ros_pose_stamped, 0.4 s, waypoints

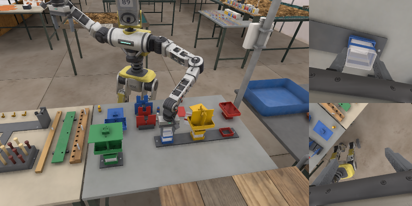R 301 -300 1317, 0 0 -100, 0 -100 0, 110. L 443 431 866, 0 0 -100, 53 -85 0, 55. Base. Camera 1152 621 1651, -74 -29 -61, -38 92 3
right_pose: {position: {x: 0.3010, y: -0.3001, z: 1.3168}, orientation: {x: 1.000, y: -0.001, z: 0.001, w: 0.000}}
right_gripper: {position: 0.1100}
left_pose: {position: {x: 0.4432, y: 0.4311, z: 0.8660}, orientation: {x: 0.961, y: 0.276, z: 0.001, w: 0.002}}
left_gripper: {position: 0.0553}
base: {forward: 0.0000, left: 0.0000, turn_left: 0.000}

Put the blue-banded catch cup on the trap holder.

right_pose: {position: {x: 0.3007, y: -0.3007, z: 1.3178}, orientation: {x: 1.000, y: -0.001, z: 0.001, w: 0.000}}
left_pose: {position: {x: 0.4433, y: 0.4311, z: 0.8655}, orientation: {x: 0.962, y: 0.273, z: -0.004, w: 0.003}}
left_gripper: {position: 0.0703}
base: {forward: 0.0002, left: -0.0001, turn_left: 0.000}
